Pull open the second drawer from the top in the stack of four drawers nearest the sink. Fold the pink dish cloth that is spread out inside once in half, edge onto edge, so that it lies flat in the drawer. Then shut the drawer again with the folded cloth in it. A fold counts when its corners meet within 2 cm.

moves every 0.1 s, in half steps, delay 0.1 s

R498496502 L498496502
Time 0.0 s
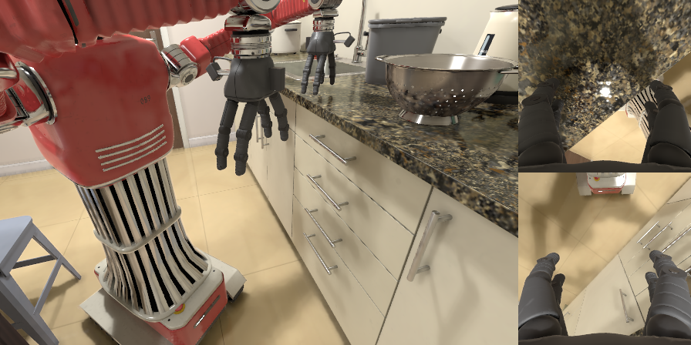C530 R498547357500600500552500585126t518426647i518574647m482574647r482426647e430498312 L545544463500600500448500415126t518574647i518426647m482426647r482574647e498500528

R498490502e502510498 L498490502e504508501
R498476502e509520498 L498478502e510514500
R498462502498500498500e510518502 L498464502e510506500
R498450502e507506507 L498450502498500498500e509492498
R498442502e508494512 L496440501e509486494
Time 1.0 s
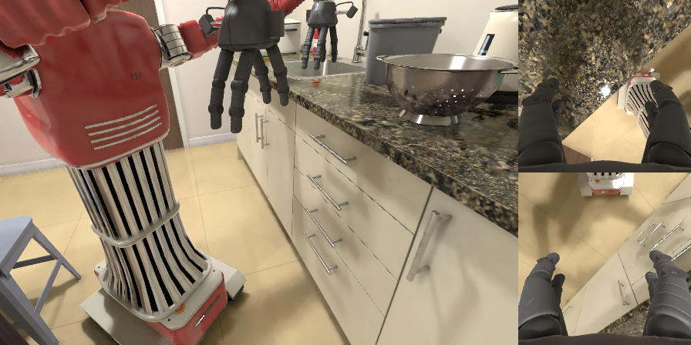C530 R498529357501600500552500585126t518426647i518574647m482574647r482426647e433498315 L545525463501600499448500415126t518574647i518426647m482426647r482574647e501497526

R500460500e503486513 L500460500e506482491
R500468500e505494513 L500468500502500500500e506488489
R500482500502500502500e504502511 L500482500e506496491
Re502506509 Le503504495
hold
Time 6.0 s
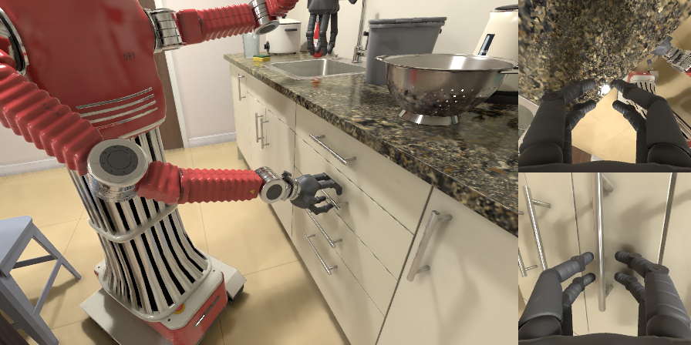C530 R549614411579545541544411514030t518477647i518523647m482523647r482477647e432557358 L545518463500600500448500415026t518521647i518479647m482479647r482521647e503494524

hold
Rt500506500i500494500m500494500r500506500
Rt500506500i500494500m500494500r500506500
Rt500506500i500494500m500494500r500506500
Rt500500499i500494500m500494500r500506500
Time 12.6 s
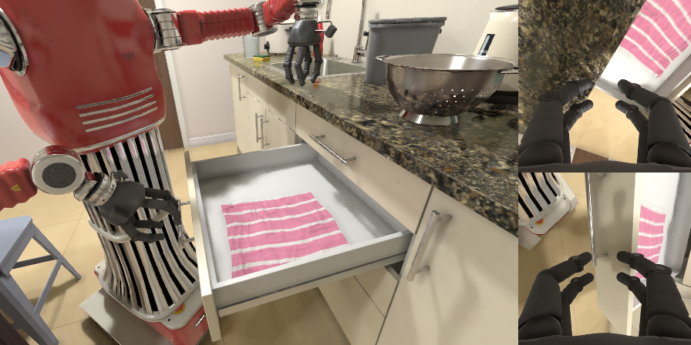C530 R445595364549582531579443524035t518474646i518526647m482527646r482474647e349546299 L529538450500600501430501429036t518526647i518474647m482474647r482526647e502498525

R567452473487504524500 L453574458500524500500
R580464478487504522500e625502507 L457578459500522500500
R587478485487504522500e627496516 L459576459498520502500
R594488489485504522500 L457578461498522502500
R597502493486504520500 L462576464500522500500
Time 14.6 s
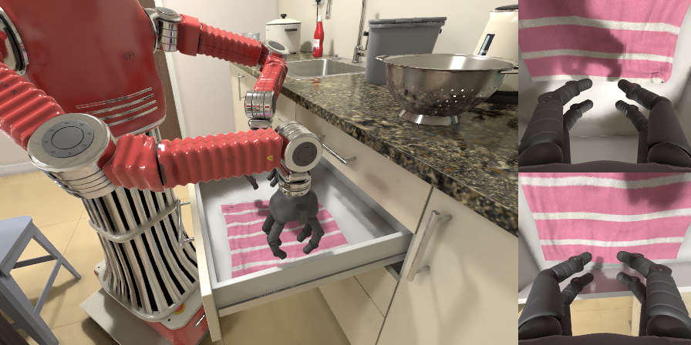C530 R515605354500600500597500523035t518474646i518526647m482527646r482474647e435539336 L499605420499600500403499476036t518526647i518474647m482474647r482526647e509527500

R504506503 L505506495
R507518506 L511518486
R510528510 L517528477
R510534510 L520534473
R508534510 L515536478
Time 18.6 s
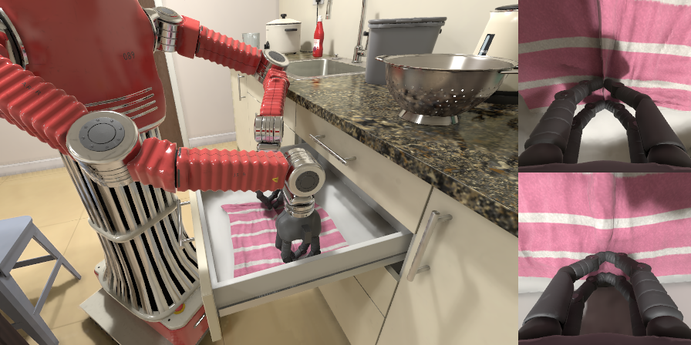C530 R518619356500600499597500524000t518497647i518505648m482506647r482497648e439541347 L504619413499600500403499476000t518505648i518491648m482496647r482506647e508534491

Rt500494497i500498494m500499495r500499494 Lt500504496i500504494m500500495r500499494
Rt500479500i500520499m500519500r500478499 Lt500520499i500483499m500479499r500519499
Rt500478501i500522500m500521501r500477500 Lt500522500i500479500m500475501r500523501
Lt500519501i500479502m500479502r500520502
Rm500509501 Lt500507500i500491501m500491501r500509501
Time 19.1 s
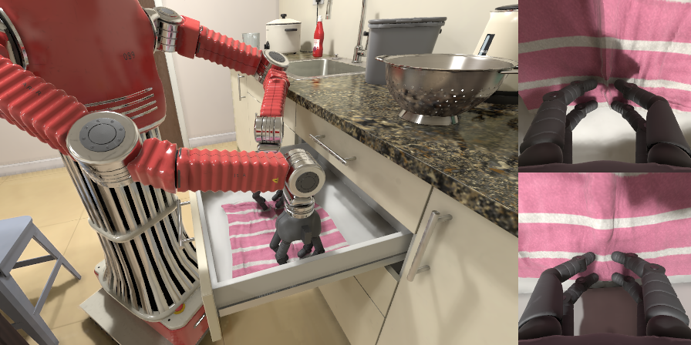C530 R518620356500600499597500524029t518476646i518521646m482522646r482479646e439542347 L504620413499600500403499476031t518524647i518478646m482478646r482522646e508535491

Lt500501500
R500496500 L500496500t500498500
R500490500 L500490500
R500484502 L498486500t500499500
R498484502 L496484499500496500500i500501500
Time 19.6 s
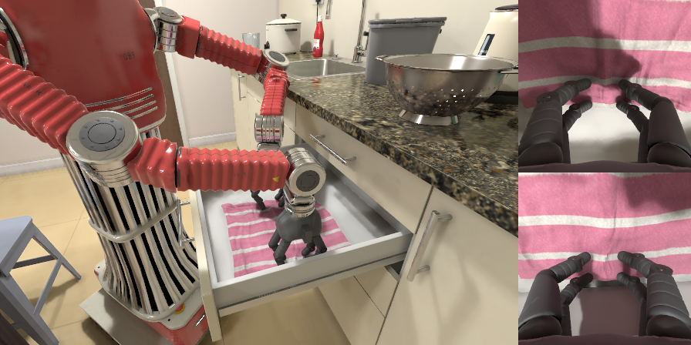C530 R518619356500600499597500524038t518473647i518527646m482527647r482473646e439541347 L504619413499600500403499476039t518527647i518472647m482473647r482527647e508534491

R500488502 L496488499500492500500e505492497
R500492502 L496492499500490500500
L496496499500490500500
R500496502 L496496499500490500500
R499498504 L494496499500490500500
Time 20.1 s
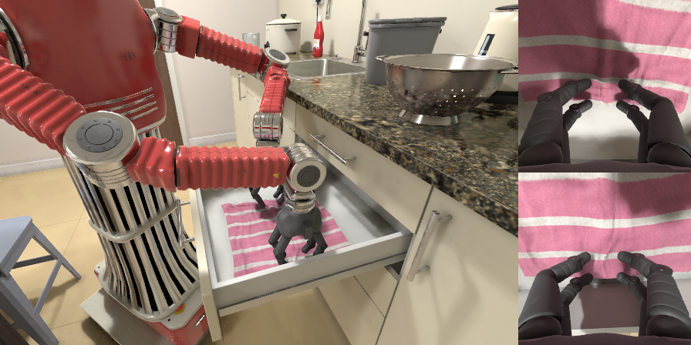C530 R518617357500600499597500524038t518473647i518527646m482527647r482473646e439541346 L504617413499600500405499469038t518527647i518473647m482473647r482527647e509533491

R501500504 L496500499500492500500
R500504502 L496504499500494500500
R500506502 L498506502500496500500
R498506502 L498508502
R498502502
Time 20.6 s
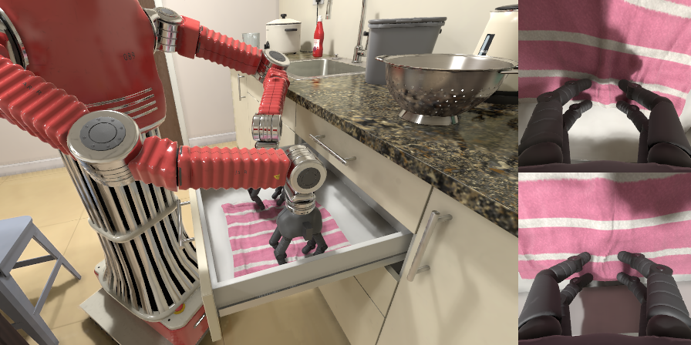C530 R519618357500600499597500524038t518473647i518527646m482527647r482473646e439541347 L503618413499600500407499463038t518527647i518473647m482473647r482527647e509534491

hold
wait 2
R500498500m500499500 L500498500i500501500
R500504500t500504500i500497500m500496500r500503500 L500504500t500496500i500504500m500504500r500496500
R500510500t500505500i500495500m500495500r500504500 L500510500t500495500i500505500m500505500r500495500
Rt500505500m500495500 L498508502t500495500i500505500m500505500r500495500
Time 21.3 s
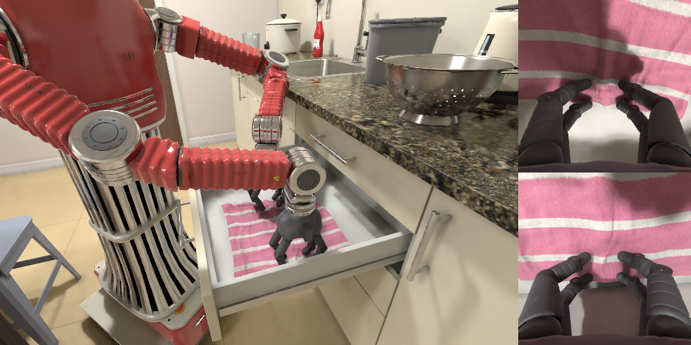C530 R519619357500600499597500524037t518473647i518526646m482526647r482474646e439541348 L503619413499600500407499463036t518526647i518474647m482474647r482526647e509535491

R496504499t500505500i500496500m500495500r500504500 Lt500495500i500505500m500505500r500495500
Rt500505500i500496500m500495500r500504500 Lt500495500i500505500m500504500r500495500
Rt500505500i500496500m500495500r500504500 Lt500495500i500505500m500504500r500495500
Rt500504500i500496500m500496500r500504500 Lt500495500i500504500m500504500r500496500
Rt500504500i500496500m500496500r500504500 Lt500495500i500504500r500496500
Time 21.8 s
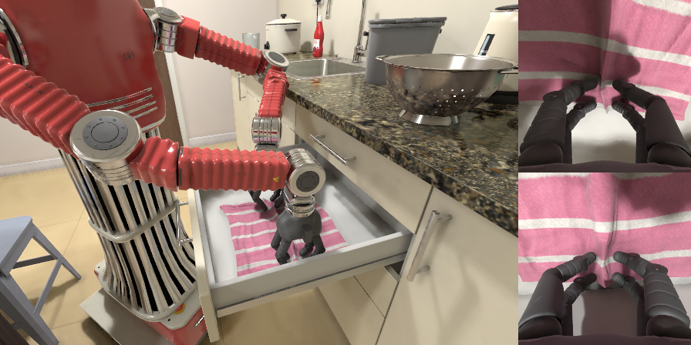C530 R519620357500600499597500524022t518482646i518520646m482518646r482480646e439542348 L503620412500600500407500463020t518518646i518482646m482481646r482519646e508535490

Rt500504500m500496500r500504500 Lt500495500i500504500m500503500r500496500
Rt500504501i500497501m500496501r500504501 Lt500496500i500504500m500503500r500496500
Rt500504501i500497501m500496501r500504501 Lt500496501i500504501m500503501r500496501
Rt500504500i500496500m500496500r500504500 Lt500496501i500504501m500503501r500496501
Rt500505500i500495500m500495500r500505500 Lt500496501i500504501m500503501r500496501
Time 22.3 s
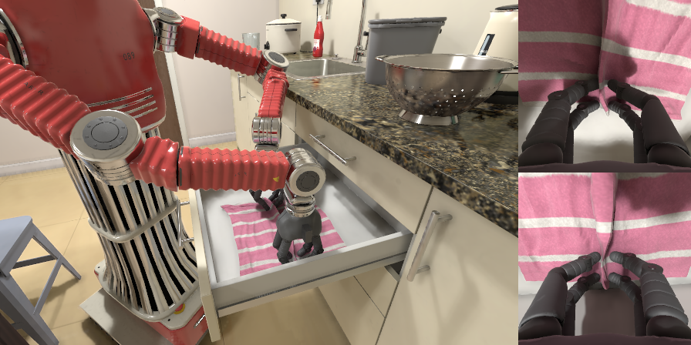C530 R519620357500600499597500524011t518488647i518515647m482513647r482485647e439542348 L503620412499600500407499463007t518511646i518488646m482485646r482513646e508535490

Rt500505500i500495500m500495500r500505500 Lt500495500i500505500m500504500r500495500
Rt500504500i500496500m500495500r500504500 Lt500494500i500505500m500505500r500495500
Rt500504500i500496500m500495500r500505500 Lt500494500i500506500m500505500r500495500
Rt500505500i500495500m500495500r500505500 Lt500499499i500502499m500505500r500494500
Rm500494500r500506500 Lm500506500r500494500
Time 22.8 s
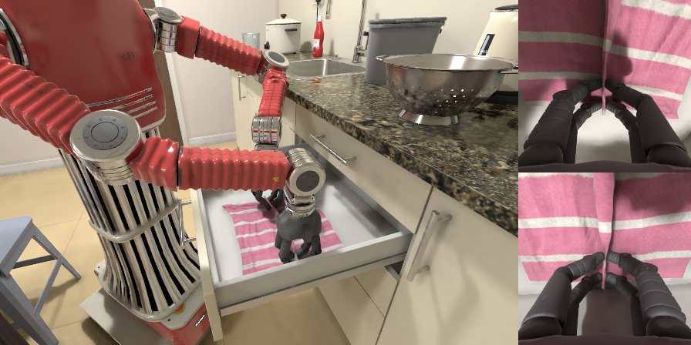C530 R519620357500600499597500524000t518494647i518510647m482507647r482490647e439542348 L503619412500600499407499463000t518506648i518490648m482490647r482507647e508535491

R498506500t500501499i500498499m500498499r500504499 Lr500493499
Rt500515493i500479490m500479489r500521490 Lt500490496i500512495m500511495r500488494
R498504500t500527483i500463476m500463474r500537475 L499506504t500478489i500529484m500529483r500471482
R498488500t500535475i500453463m500452461r500547462 L499492504t500468479i500543469m500542468r500457466
R500468500m500453461 L499470504t500465475i500546463m500546463r500454461
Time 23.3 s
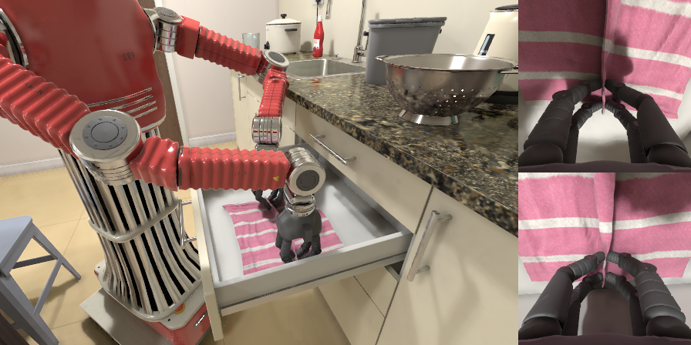C530 R519619357500600499597500524000t518495647i518510647m482507648r482492647e439542348 L503619412499600500407499463000t518506647i518490647m482491647r482506648e509535490

R507444506500500498500e502478478 L505444505500502498500
R512430511503498496500 L512430513501506496500t500466476i500546464m500545464
R522422515503494496500 L519422516501508494500
R527422520501494494500 L523420519503508495500
R528418522502494492500 L526418522503508495500
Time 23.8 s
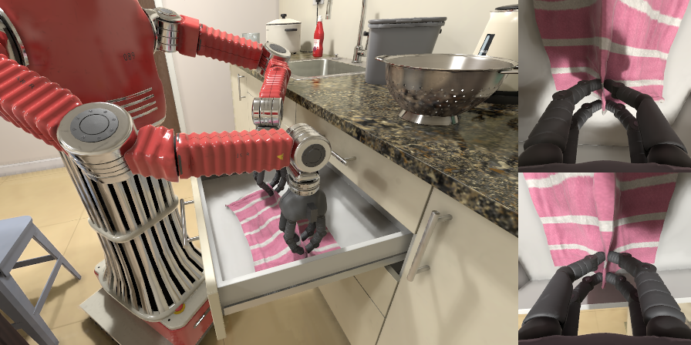C530 R522606359502600500597498526000t518495647i518510647m482507647r482492647e440536344 L505606415502600500406502466000t518505647i518490647m482491647r482506647e510528494

R525424519501496494500 L526422522504506493500
R525426517501496494500 L523424519504502493500
R521432517501496494500 L519430518503500495500
R516444513501498494500 L516442513503500495500
R511460508503500496500 L510454510
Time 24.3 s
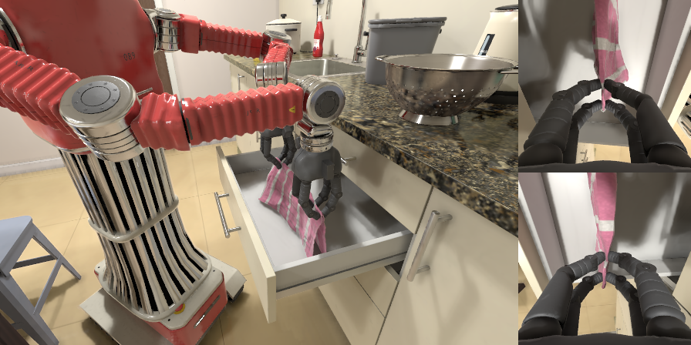C530 R529585364508600502595492530000t518495647i518510647m482507647r482492647e444527345 L512586420507600502405508470000t518505647i518490647m482491647r482506648e511518500

R505478505 L505470505501500496500
R500490502500500498500 L502482502500500498500
hold
hold
hold
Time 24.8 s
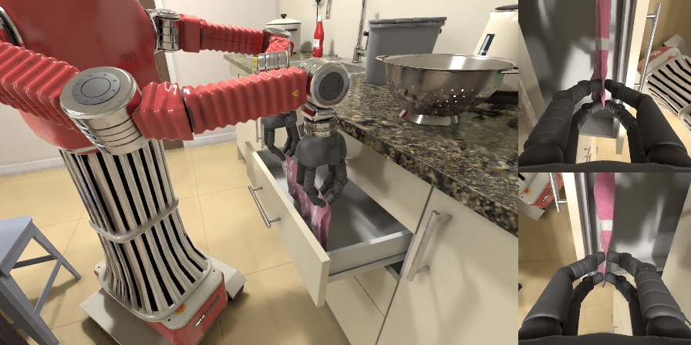C530 R531580366510599503595490530000t518495647i518510647m482507647r482492647e445525345 L514582421509600503405510470000t518505647i518491646m482491647r482506648e511516502

hold
hold
hold
hold
hold
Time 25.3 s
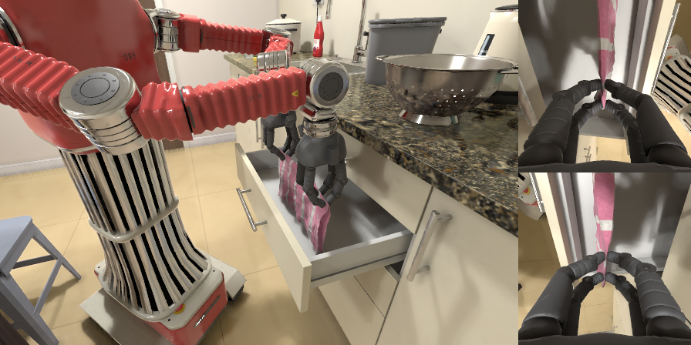C530 R531580365510599503595490530000t518495647i518510647m482507647r482492647e445525345 L514582421509600502405510470000t518505647i518491646m482492647r482506648e511516502

hold
R498496500
hold
hold
hold
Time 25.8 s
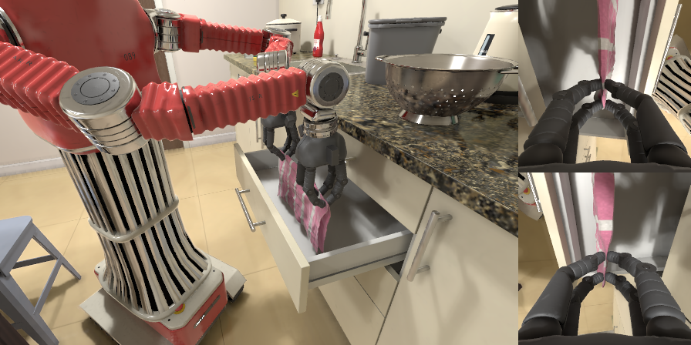C530 R531580365510599503595490530000t518495647i518510647m482507647r482492647e445525345 L514582421509600502405510470000t518505647i518491646m482492647r482506648e511516501

hold
hold
hold
hold
hold
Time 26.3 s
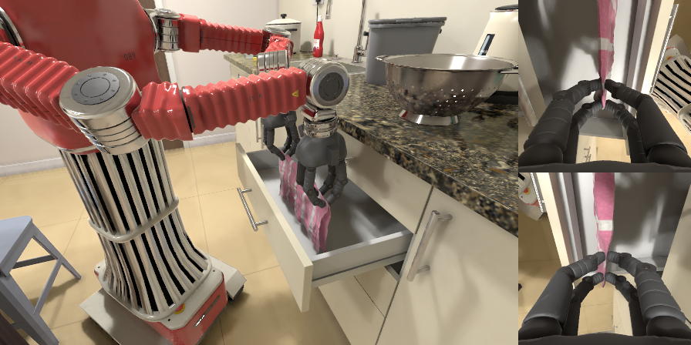C530 R531580365510599503595490530000t518495647i518510647m482507647r482492647e445525345 L514582421509600502405510470000t518505647i518491646m482492647r482506648e511516501

hold
hold
hold
hold
Li500545465
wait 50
R488496498 L488486498
R479496494500500502500 L479486494
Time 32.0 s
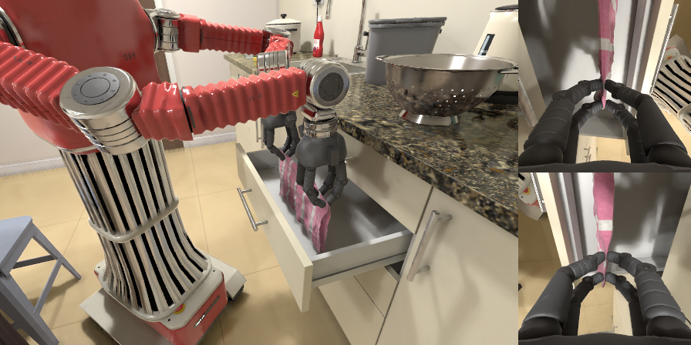C530 R531580365510599503595490530000t518495647i518510647m482507647r482492647e445525345 L514582421509600502405510470000t518505647i518491646m482492647r482506648e511516501

R471498490 L471486492502500502500
R469498490500500502500e482508466 L465488491
R462498488498500502500 L460488488502500502500
R458496485498500502500 L458488487501500504500e506494481
R452498484499500504500 L452488486
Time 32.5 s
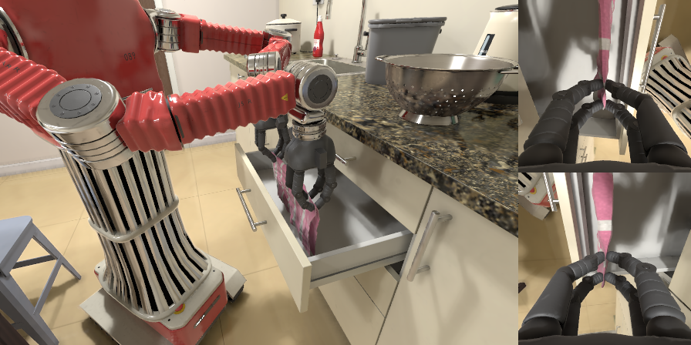C530 R524581363508600502595492530000t518495647i518510647m482507647r482492647e441528337 L507582419508600502405508470000t518505647i518491646m482491647r482506648e512517499

R448498483499500504500 L448488483501500504500
R444498483499500504500 L440490482501500504500
R440500482499500506500 L438490481501500504500
R440498482 L440490482501500504500
R443498480499500504500 L442490482499498504500
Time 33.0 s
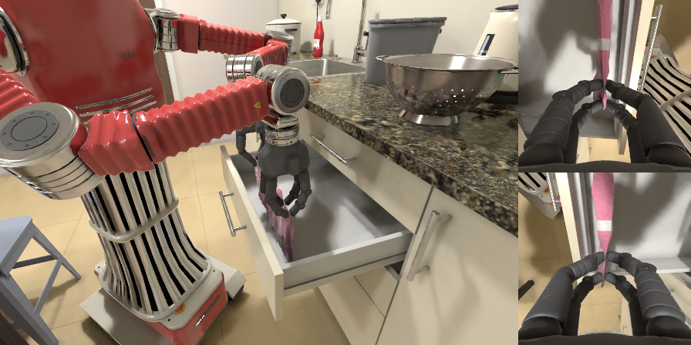C530 R510582358505600501595495530000t518495647i518510647m482507647r482492647e432533326 L493583414505600501405505470000t518505647i518491646m482491647r482506648e513519492

R447498481499500504500 L444490484499498504500
R452496486499500504500 L452490486501500504500
R456496487 L458492487501500504500
R462496488499500504500 L462492488
R467496489 L465490491502500502500
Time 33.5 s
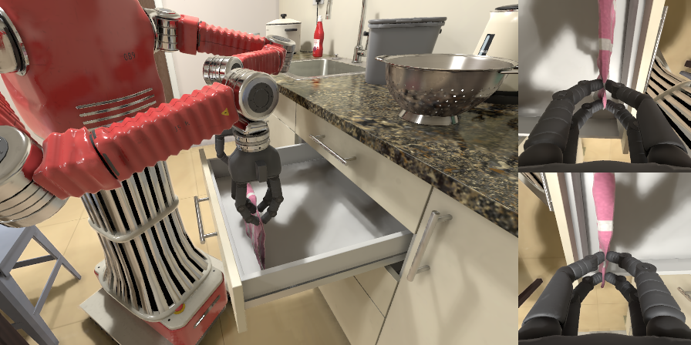C530 R496582354502600500595498530000t518495647i518510647m482507647r482492647e423537317 L479583410501600500405501470000t518505647i518491646m482492647r482506648e513522483

R471498490 L471492494
R475498493500500502500 L475492493500500502500
R481496494 L481490494
R490496498
L496492501
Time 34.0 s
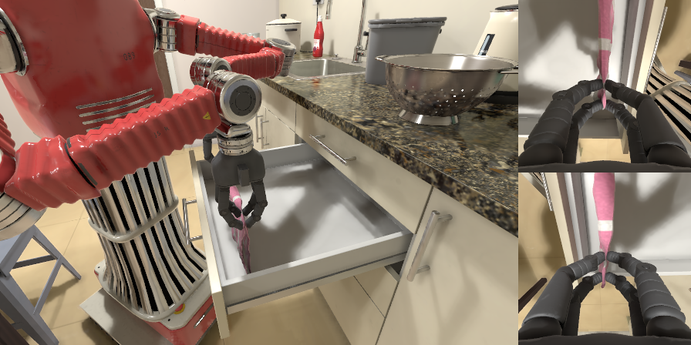C530 R489582352500600500595500530000t518495647i518510647m482507647r482492647e418538313 L472583407500600500405500470000t518505647i518491646m482491647r482506648e513524478

hold
hold
R498496500
hold
hold
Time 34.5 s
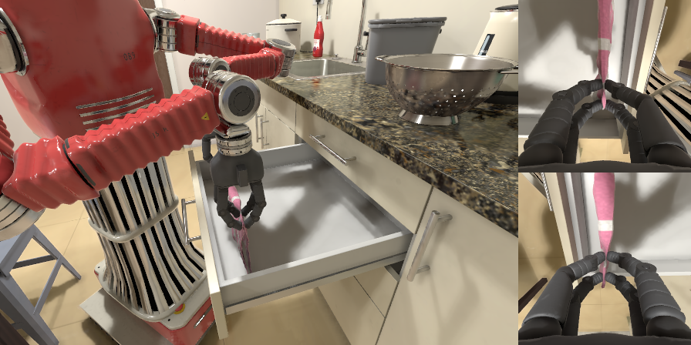C530 R489582352500600500595500530000t518495647i518510647m482507647r482492647e418538313 L471583407500600500405500470000t518505647i518491646m482491647r482506648e513524478

hold
hold
hold
hold
hold
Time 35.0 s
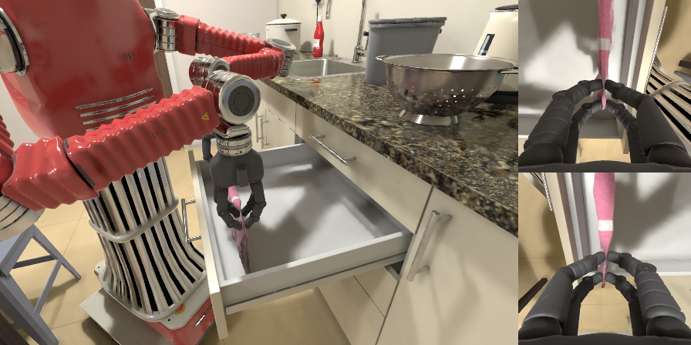C530 R489582351500600500595500530000t518495647i518510647m482507647r482492647e418538313 L471583407500600500405500470000t518505647i518491646m482491647r482506648e513524478

hold
hold
hold
R490502498 L490498500
R482506496 L482506496
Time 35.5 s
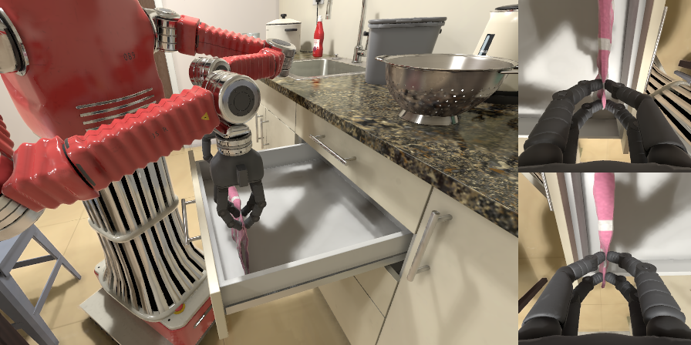C530 R489582351500600500595500530000t518495647i518510647m482507647r482492647e418538313 L471583407500600500405500470000t518505647i518491646m482491647r482506648e513524478

R476508495 L476508495
R475506495 L474506497
R474504497 L472504496
R476500495 L476502497
R484498497 L484500499
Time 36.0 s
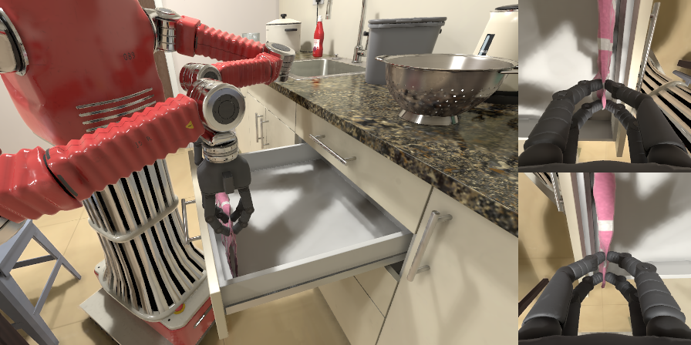C530 R483585350500600500595500530000t518495647i518510647m482507647r482492647e413540311 L465586406500600500405500470000t518505647i518491646m482491647r482506647e512527474

hold
L498496502
hold
hold
hold
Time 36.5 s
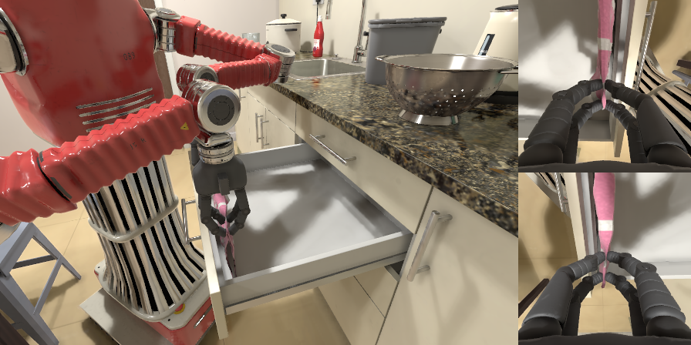C530 R481585350500600500595500530000t518495647i518510647m482507647r482492647e412540310 L464586406500600500405500470000t518505647i518491646m482491647r482506647e512528472

hold
hold
hold
hold
hold
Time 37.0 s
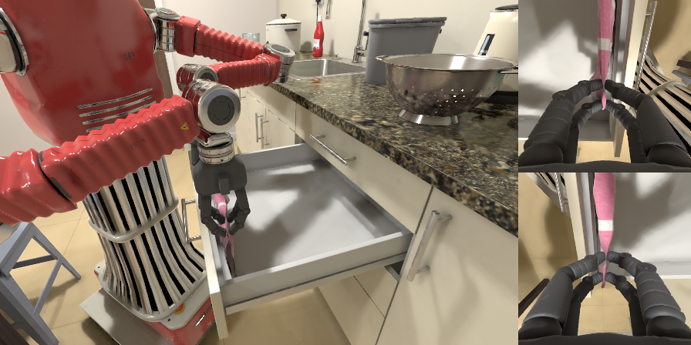C530 R482585350500600500595500530000t518495647i518510647m482507647r482492647e412540310 L464586406500600500405500470000t518505647i518491646m482491647r482506647e512528472

hold
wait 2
R492500498 L490502498
R485506495 L485508495
R491512496 L490514498
R504514501 L504516503
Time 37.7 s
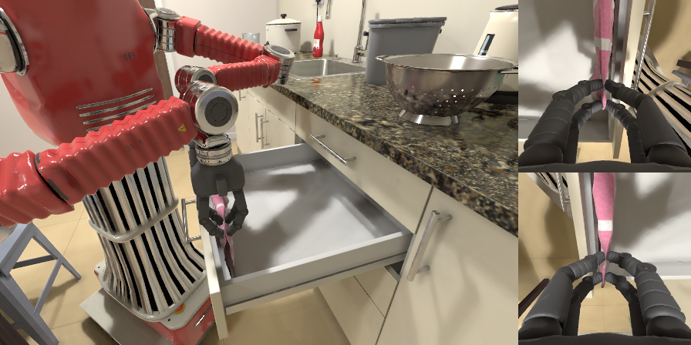C530 R480586349500600500595500530000t518495647i518510647m482507647r482492647e410541309 L462587405500600500405500470000t518505647i518491646m482492647r482506647e511529471

R519518508 L519520508
R529522510 L529524510
R534530511 L534530513
R540536514 L538534514
R540538514 L540536516
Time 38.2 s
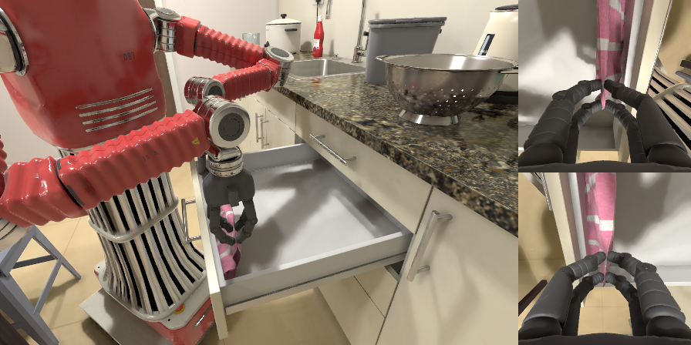C530 R486592351500600500595500530000t518495647i518510647m482507647r482492647e414543313 L468594407500600500405500470000t518505647i518491646m482492647r482506647e511531476

R540538514 L542538517
R540538514 L542536517
R542538515 L542536515500500500500
R542538515 L542536515
R542538515 L542536515
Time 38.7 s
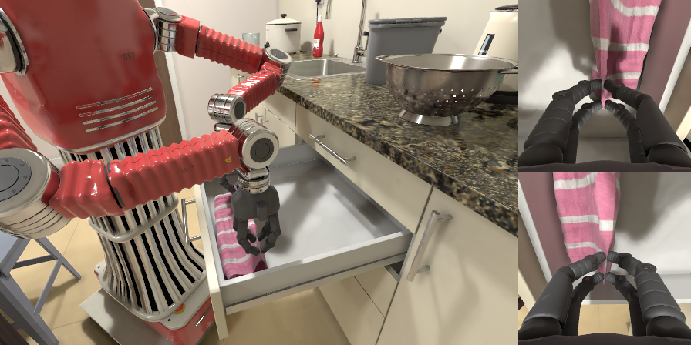C530 R497604355499600500595501530000t518495647i518510647m482507647r482492647e422545323 L480605410500600500405500470000t518505647i518491646m482492647r482506647e510532485

R542536515 L540534516
R540532512 L540532516
R538526512 L540526514
R536520512 L536518513
R533514511 L530512512
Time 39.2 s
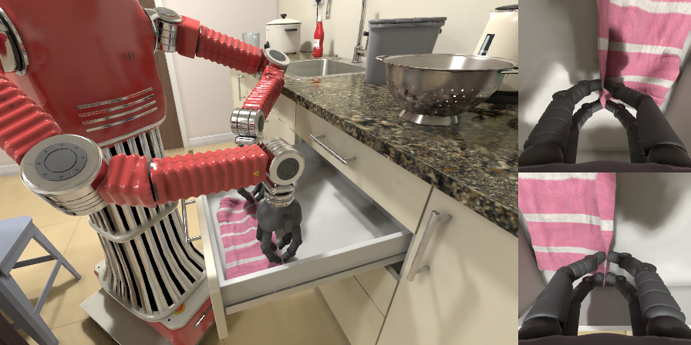C530 R509614358499600500595501530000t518495647i518510647m482507647r482492647e431546335 L492615414499600500405499470000t518505647i518491646m482492647r482506647e509533491

R525510509 L525510509
R513504505 L515504505
R504500501
hold
hold
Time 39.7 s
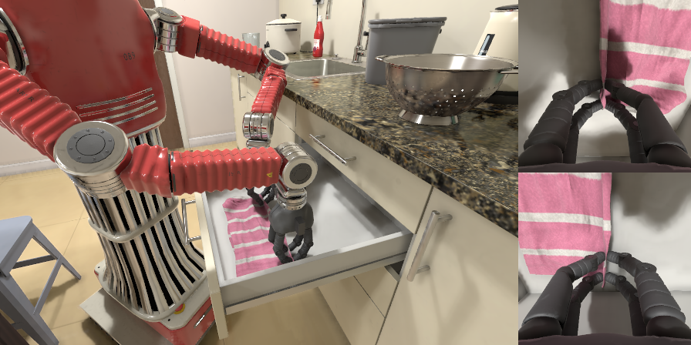C530 R515618360500600500595500530000t518495647i518510647m482507647r482492647e436544343 L497617416499600500405500470000t518505647i518491646m482492647r482506647e509533493

L498498502
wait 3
R506498493 L505498495e504494491
R511500486500502500500 L513500488500502500500
R515500485 L519502488
R514502491 L518502493
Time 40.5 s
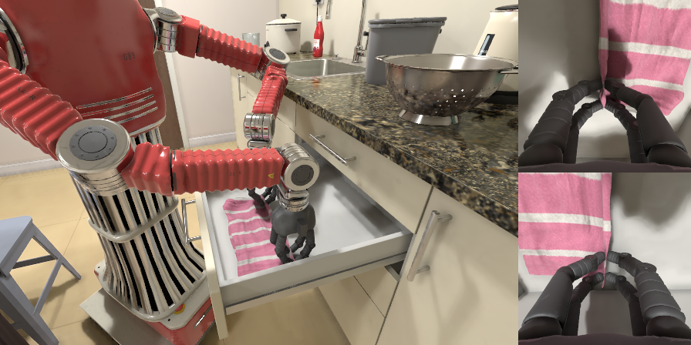C530 R516618359500600500595500530000t518495647i518510647m482507647r482492647e437543344 L499618414500600500405500470000t518505647i518491646m482492647r482506647e509532491

R511498496 L511500498
hold
R500496500
L500498502
hold
hold
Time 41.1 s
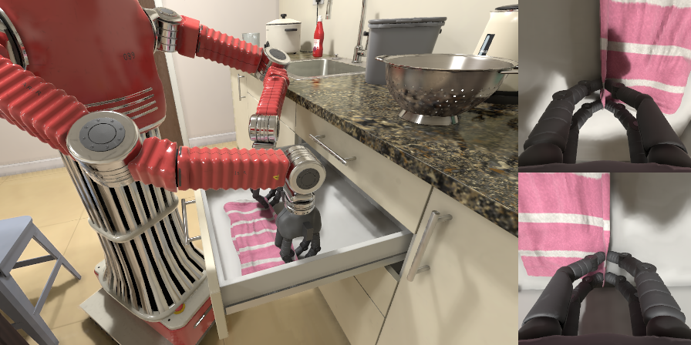C530 R518618357500600500596500530000t518495647i518510647m482507647r482492647e439541347 L501618413499600500404500471000t518505647i518491646m482492647r482506647e509533490

hold
R500496500t500530479i500457468m500457466r500543467 L502496502t501470479i500541470m500541469r500459467
R504496503t500513490i500475485m500477484r500524484 L504496503t501487491i500523487m500523486r500478485
R505494503t500492498i500501497m500504497r500498497 L505496503t501508498i500498498m500497497r500504497
R504494501t500485500i500511500m500514500r500487500 L505494503t501515500i500488501m500487500r500515499
R504490501500502500500t500484501i500515501m500516501r500485501 L505490503t500515500i500484502m500485501r500516500
R505482503t500489501i500513502 L505482503r500514501
